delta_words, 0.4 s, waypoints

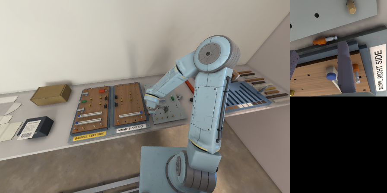R 42 614 362, 0 100 0, 8 0 -100, 58. Base. Head 2 49. Camera 655, 0 76 65, 100 0 0

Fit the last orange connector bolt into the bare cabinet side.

R left 4 up 7 away 8 cw 31 B500501500 E500500
